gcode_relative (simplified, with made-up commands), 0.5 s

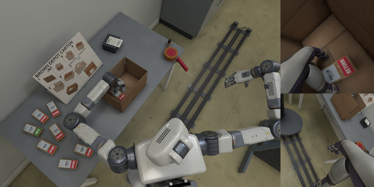R 380 -546 234, -4 -17 -98, 23 96 -17, 96, tips 15 -12 123, 21 106 124, 4 107 125, -12 107 122, -28 104 102. L 549 191 40, -24 25 -94, -63 69 34, 80, tips 15 1 125, 24 -94 125, 6 -94 126, -10 -40 63, -22 -39 58. Base. Camera 8 160 1227, 39 -10 -92, -17 -98 3

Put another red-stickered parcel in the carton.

T2 G91 G1 X0.4 Y-0.6 Z86.9 A0.0 B0.0 C0.0 S80.2
T2 M100 (ring) 0.0 0.0 2.6
